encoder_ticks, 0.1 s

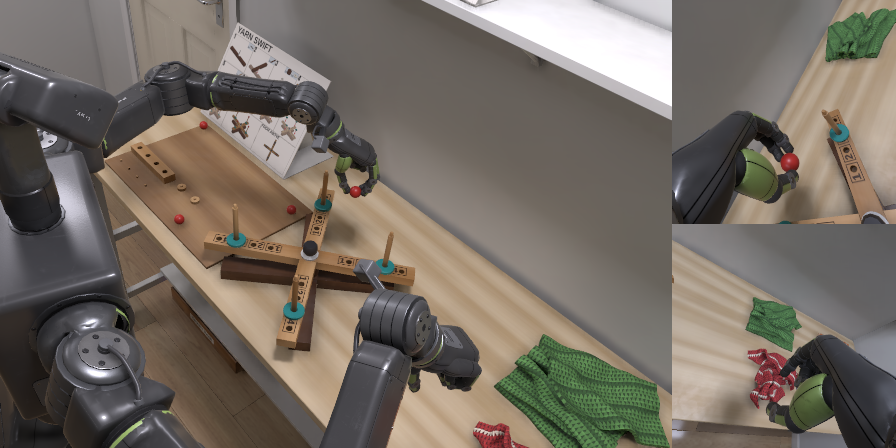R joints 70 72 -43 116 -109 90 -141, 460 -342 319, -1 0 -100, 100 -4 -1, 22, tips 15 21 124, 15 73 125, 7 44 74, -9 40 66, -21 39 59. L joints 88 39 -80 87 72 -63 28, 608 146 250, 2 -3 -100, -92 38 -3, 18, tips 15 -32 124, 24 -66 125, 6 -64 125, -10 -42 56, -22 -42 51. Torso joints 448. Base. Camera 74 -659 1023, 39 63 -67, 89 -45 9
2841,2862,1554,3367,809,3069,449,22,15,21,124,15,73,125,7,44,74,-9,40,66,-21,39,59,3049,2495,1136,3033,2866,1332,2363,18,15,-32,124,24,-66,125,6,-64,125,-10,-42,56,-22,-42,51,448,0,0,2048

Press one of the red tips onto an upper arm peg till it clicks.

2844,2861,1555,3367,811,3072,449,22,16,22,124,15,73,125,7,44,74,-9,40,66,-22,39,59,3059,2407,1127,2926,2930,1366,2245,4,16,-40,122,23,-62,124,6,-59,123,-10,-42,57,-21,-41,51,446,0,0,2048
